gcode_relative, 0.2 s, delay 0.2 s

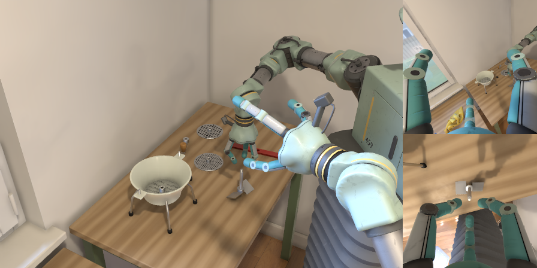R 338 -374 155, -1 0 -100, -100 -5 1, 36, tips 0 -26 146, 22 13 147, -22 13 146. L 431 100 607, 43 -90 -7, -88 -44 17, 142, tips 0 82 147, 71 -41 147, -71 -41 147. Base. Camera 642 762 1050, -12 -82 -56, -99 15 -1

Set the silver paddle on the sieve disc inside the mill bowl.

T1 G91 G1 X0.2 Y-0.2 Z-24.1 A0.0 B0.0 C0.0 S35.4
